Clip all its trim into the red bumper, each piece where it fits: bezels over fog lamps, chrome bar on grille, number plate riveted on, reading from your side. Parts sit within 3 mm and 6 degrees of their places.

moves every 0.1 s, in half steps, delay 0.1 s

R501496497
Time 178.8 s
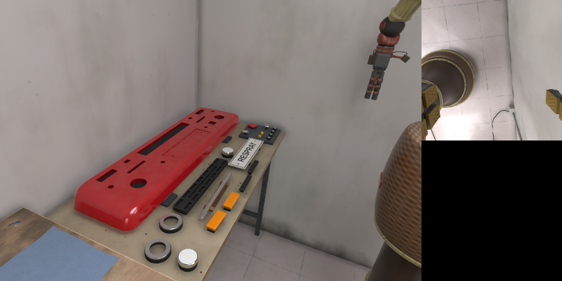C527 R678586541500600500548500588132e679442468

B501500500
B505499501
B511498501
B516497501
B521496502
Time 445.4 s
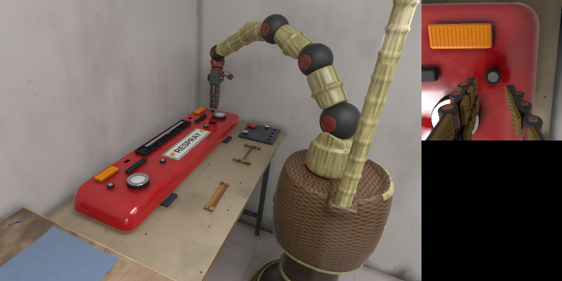C527 R515630618500600500538500593036e568520535

R583492444500486500500
R583496441499488498500
R583500441499488498500
R582508442499486498500
R579520446499486498500
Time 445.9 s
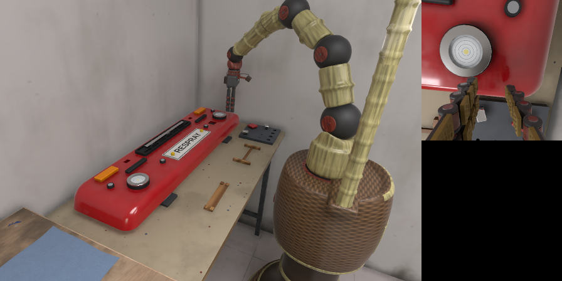C527 R537630603499600501526500597036e581506524

R573536450499486498500
R563552454499488498500
R550562463499488498500
R535560474500488500500
R522550483500490500500
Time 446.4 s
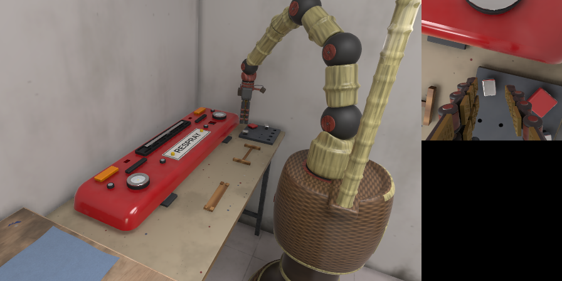C527 R552643594500600500515500599036e586505522

R510534490
R504514495
hold
hold
hold
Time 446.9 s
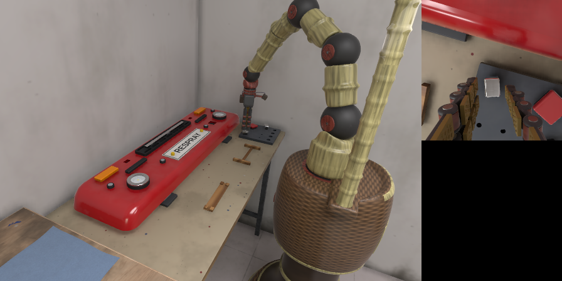C527 R554649592499600500512500599036e586507524

hold
R500504500
R502512499502498499500
R501520497
R501520497
R501516497
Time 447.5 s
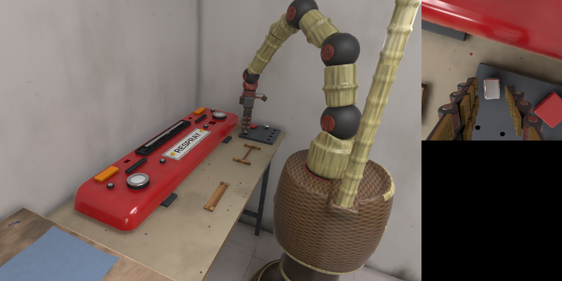C527 R554652593500600501511499599036e585509525

R502510499
hold
hold
R501496497
hold
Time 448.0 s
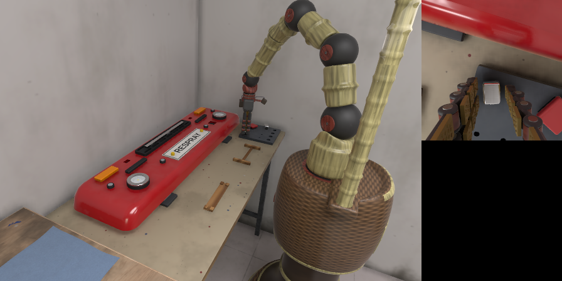C527 R554656593500600501511499599036e585510526

R501498497500498500463
hold
R502496499500500500500
hold
hold
R501496497
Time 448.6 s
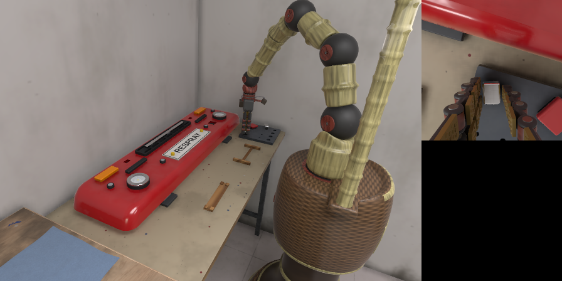C527 R554656593500600501511499599024e585511527

hold
hold
hold
hold
R501492497
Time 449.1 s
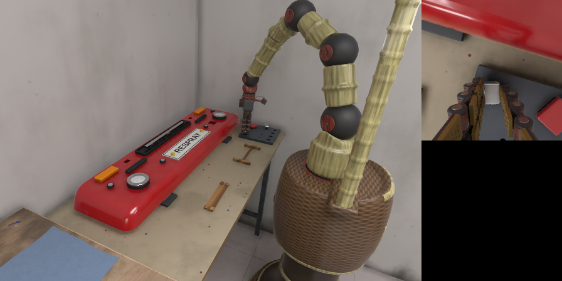C527 R554656593500600501511499599022e584511527

R495476493
R489456488
R476436475500498500500
R460426462500494500500
R447422451500486500500
